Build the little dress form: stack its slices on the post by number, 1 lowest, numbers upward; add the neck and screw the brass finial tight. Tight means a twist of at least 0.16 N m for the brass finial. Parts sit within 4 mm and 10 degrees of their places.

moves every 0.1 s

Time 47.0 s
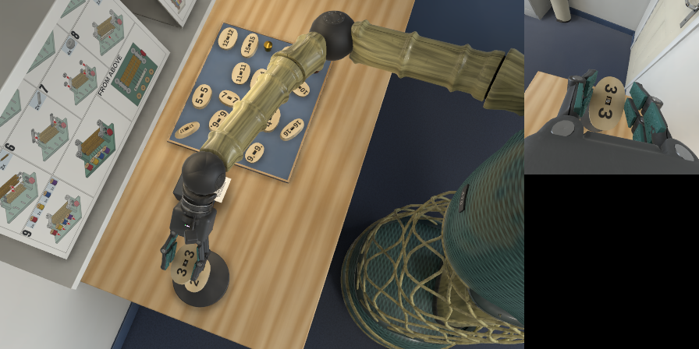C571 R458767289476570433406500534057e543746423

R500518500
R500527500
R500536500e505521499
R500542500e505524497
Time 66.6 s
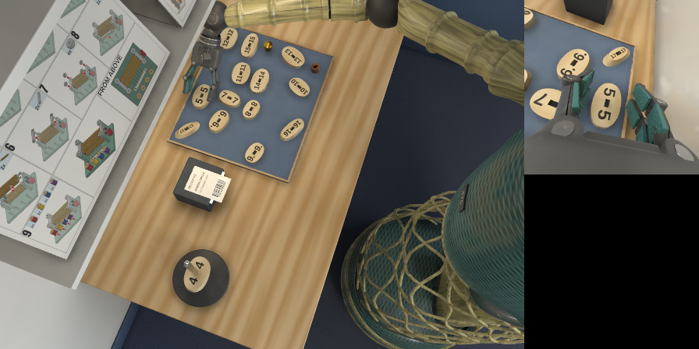C571 R453832431476571434406500534066e585768462

R500508500500500500500
R500505500
R500503499
hold
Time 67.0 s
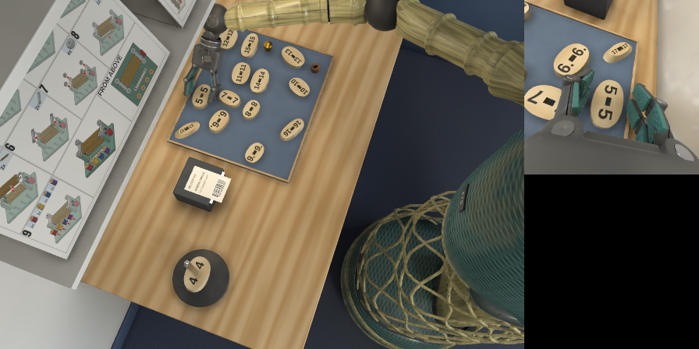C571 R453835431476571433406500534066e584769461

hold
hold
R500500500500500500479
hold
hold
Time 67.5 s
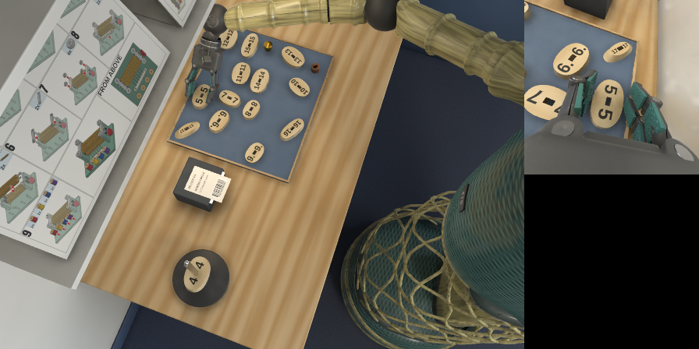C571 R453835431476571433406500534053e584770461

hold
R501493499
R501482498
R500470493500500500490
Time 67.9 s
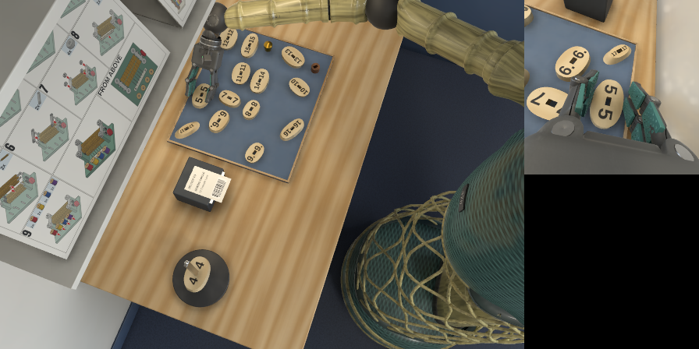C571 R453832431476571433406500534053e585768462

R501463484
R501462473
R502467461
R502472454
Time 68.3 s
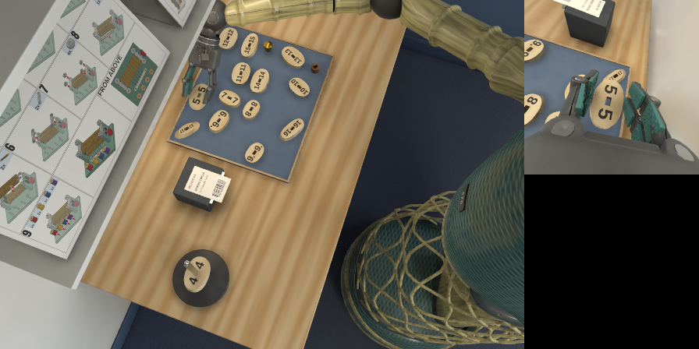C571 R453817420476571434406500534053e587763466

R502475453
R502475453e496496499
R502475453e493497497
R502475453
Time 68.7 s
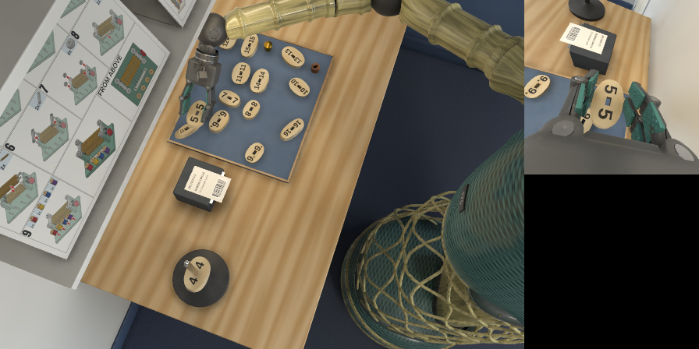C571 R454806400476571434406500534053e585760466

R502475452
R502476452
R502475451
R502475452
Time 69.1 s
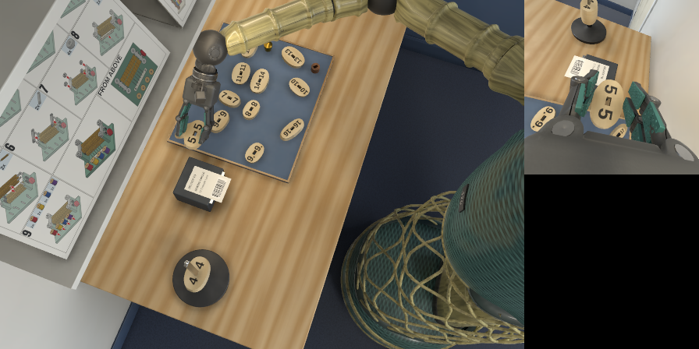C571 R455796379476571434406500534053e580756463

R502475453e485493490
R502475453e484493489
R502476452e483491488
R502475452e481490486
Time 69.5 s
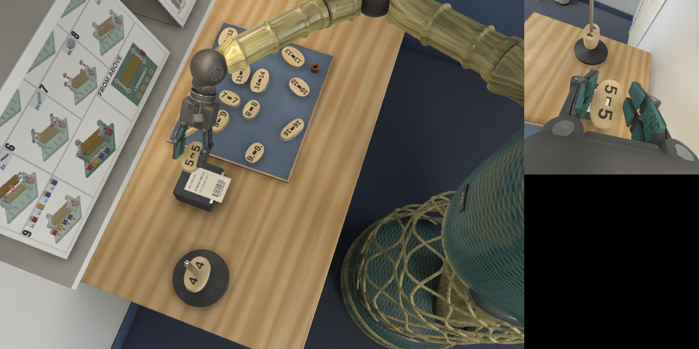C571 R456785359476571434406500534053e573752459

R502475452
R502476453
R502475453
R502475453
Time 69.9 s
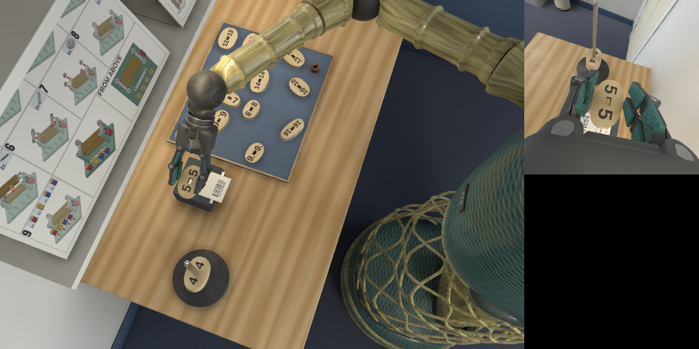C571 R457775338476571434406500534053e563747452

R502475452e478487479
R503476452e479489478
R503477452e479489476
R502479451e478489473
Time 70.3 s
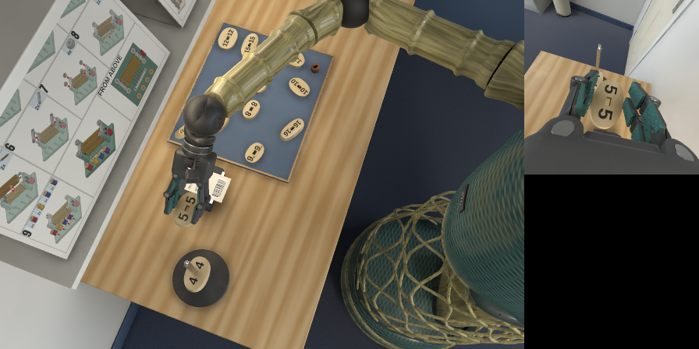C571 R458764318476571434406500534053e554741442

R502484449
R503491449
R503495452
R503499462
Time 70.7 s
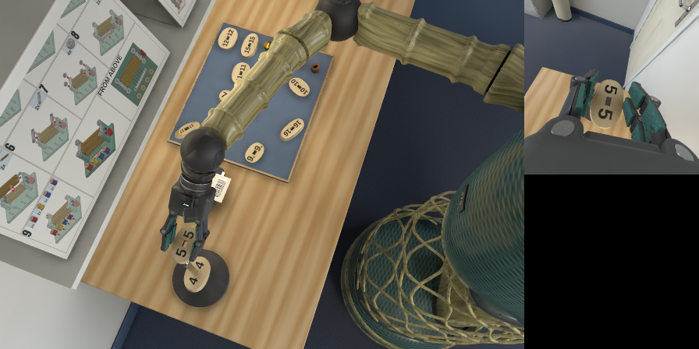C571 R459760296476571434406500534053e545737429

R501503477
R500505490
R500505496
hold
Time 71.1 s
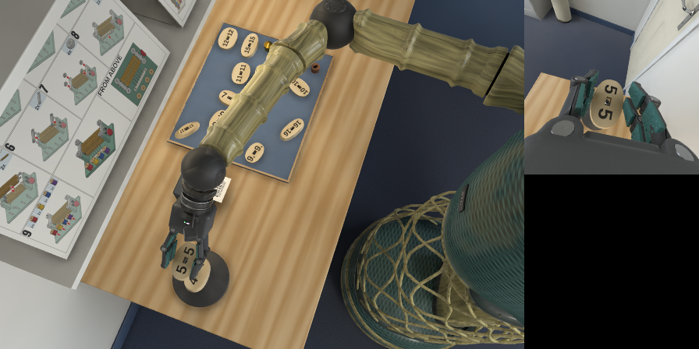C571 R459762290476571434406500534053e542737424

hold
R500500500
hold
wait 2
R499503499
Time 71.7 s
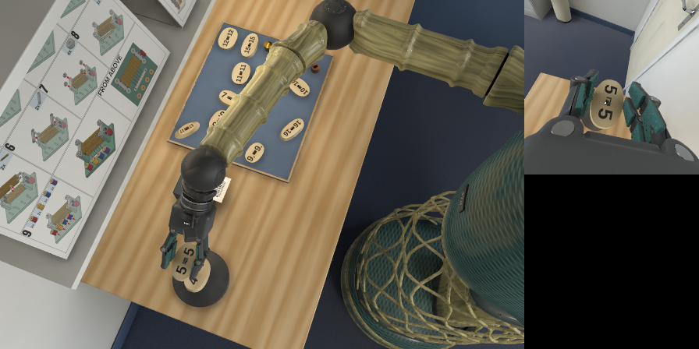C571 R459762289476571434406500534053e542737424

R498507498500501501500
R498510499
R499510500
R500509500
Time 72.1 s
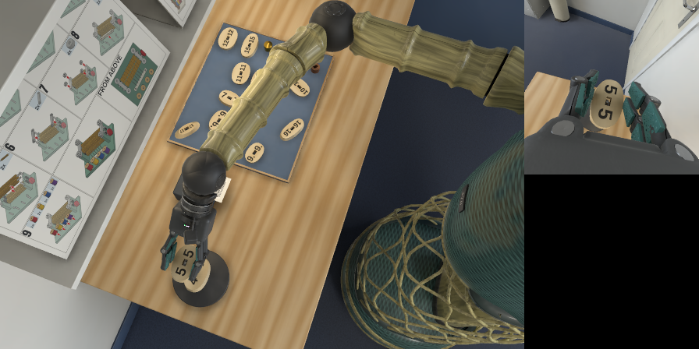C571 R458766289475571434406499535053e542739424

R500509500e501509499
R500512500
R500519500
R500529500
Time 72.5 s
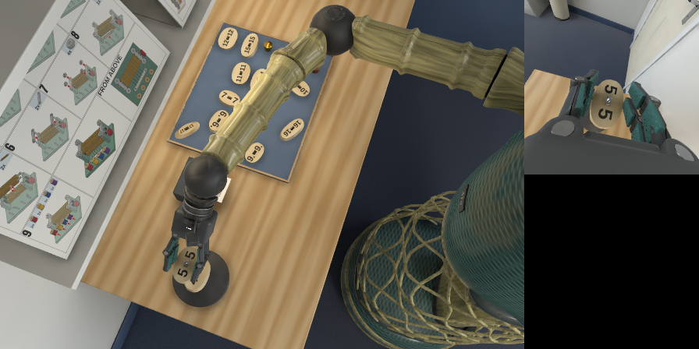C571 R458773289475571434406499535053e543743424

R499537500
R499542500
R499543500500500500500
R499544500e505525496
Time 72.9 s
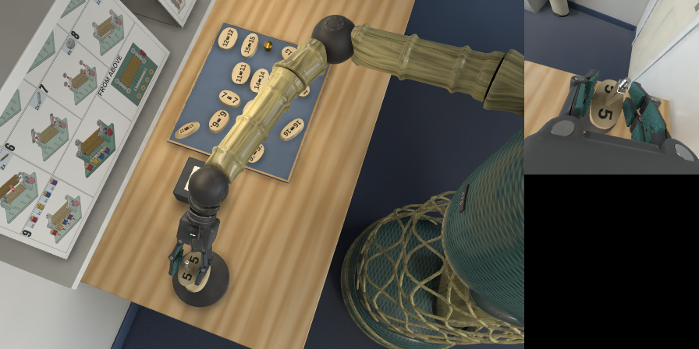C571 R458790289475570433406500534053e545751423

R499542500e506525496
R499540500e505522496
R499535500e504518496
R499525500
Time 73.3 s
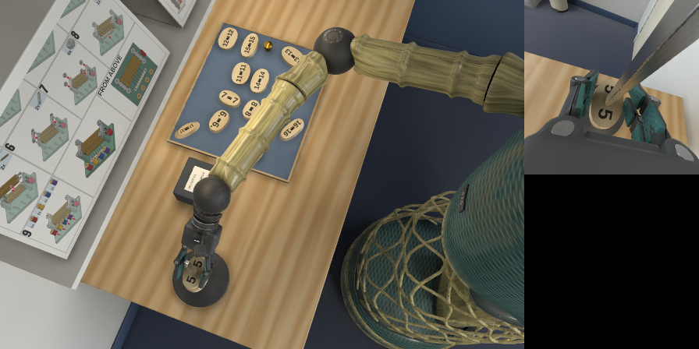C571 R458806289476570433406500534053e547761422

R499515500
R499509500
R499505500
R499502500
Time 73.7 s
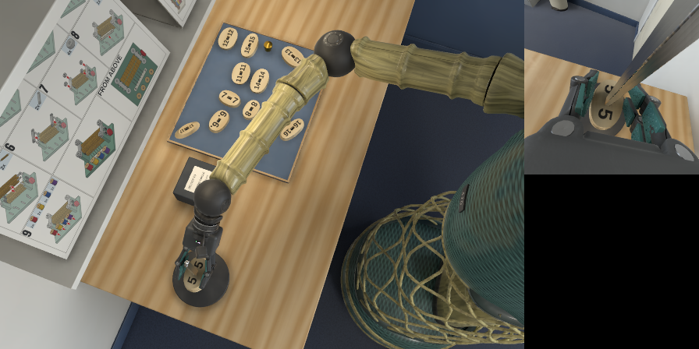C571 R458810289475570433406500534053e548763421

hold
hold
R499500500500500500512
hold
hold
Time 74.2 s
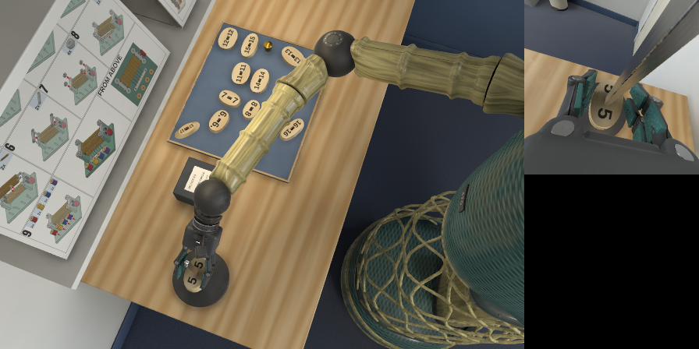C571 R458810289476571434406500534064e548763421

hold
R503497505
R506493514
R509488526
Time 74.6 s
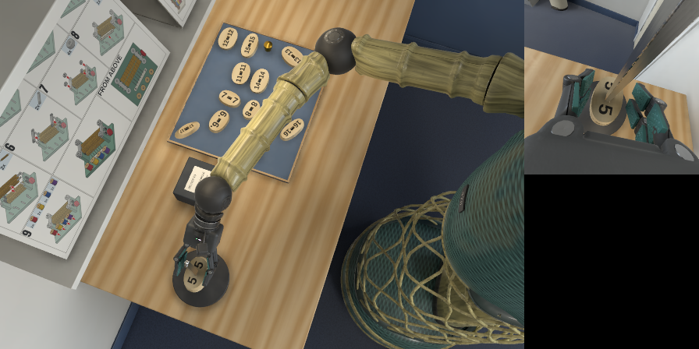C571 R459809292475571434406500535065e549762424

R512485535
R513486541e520495535
R511489544500500500500e523497535
R508494548500501500500e524497534
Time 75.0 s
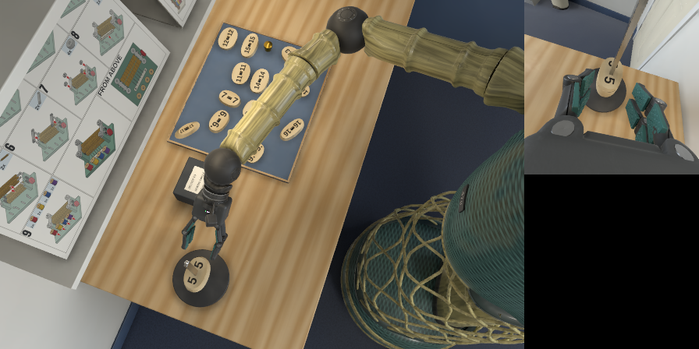C571 R464803309475570434406499535065e557759438

R505499550500502499500e526498533
R503504552500502499500e527500531
R502506553500502500500e527501529
R501507553500503500500e527501527
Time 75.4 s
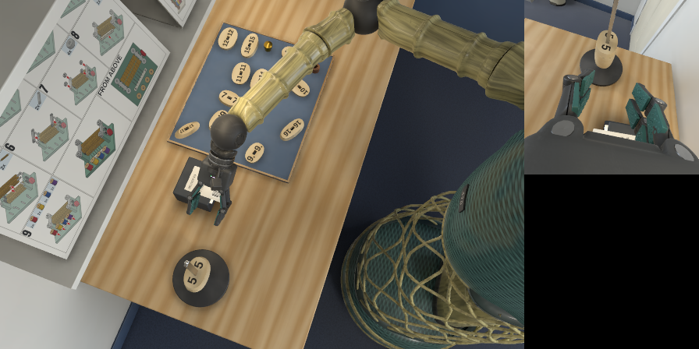C571 R466804331473570435408499538065e568759452

R501507553500503500500e527501525
R501507553500503500500e526500523
R501508553e527501522
R501508553500502499500e526501520
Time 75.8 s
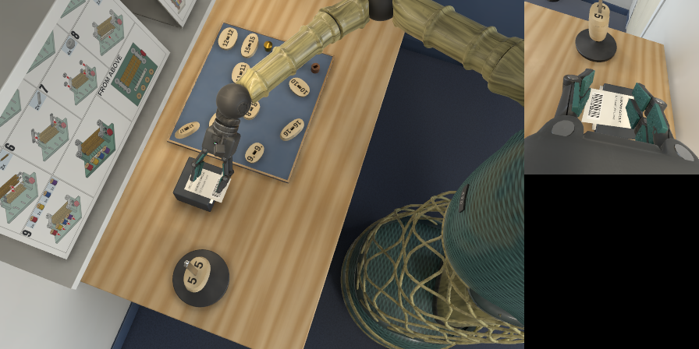C571 R466807354470570436409499542065e580759463

R501510553500503499500e525501518
R500513552501503500500e524502516
R500515552501503500500e523504514
R501517550500503500500
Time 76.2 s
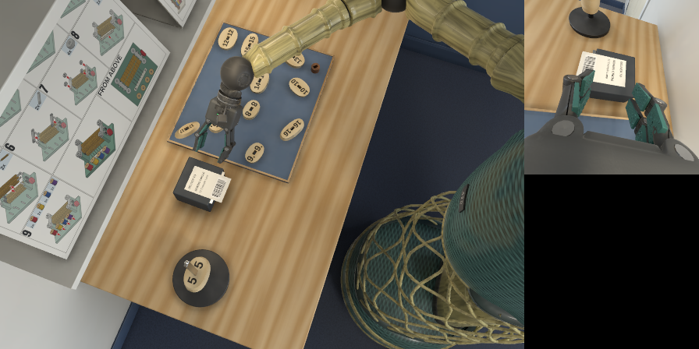C571 R466812377468571437411500546065e591760470

R501519549500503500500
R501520547500503500500
R500519544
R500517538501502500500
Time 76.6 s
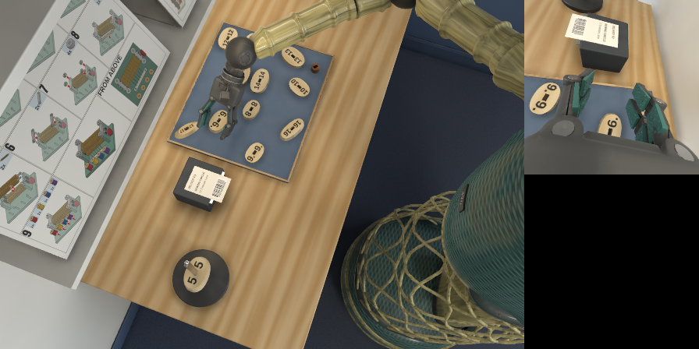C571 R467821398465570438413500549065e599762474

R501513527
R501508517500501500500
R500505512500501500500
R500504508
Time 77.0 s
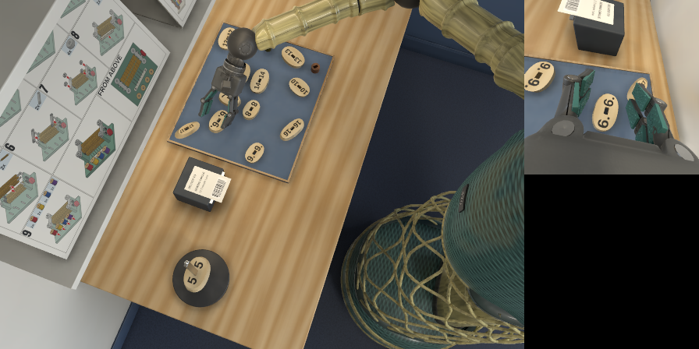C571 R467825407464570439414500551065e602763475

R500502504
R500501502
R500501501
hold
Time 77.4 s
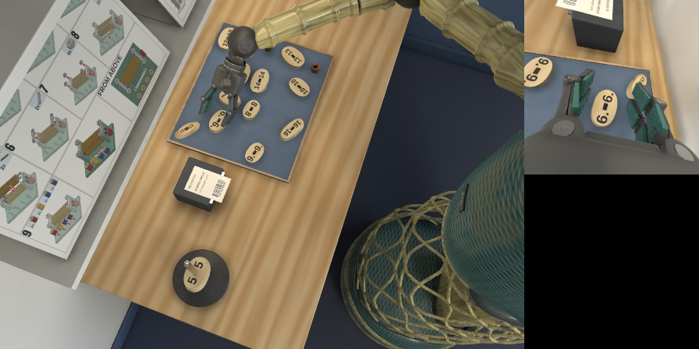C571 R467826409464571439414500551065e602763475

R500500500
hold
hold
R501507501500502500500
R501516503500503500500e504509498
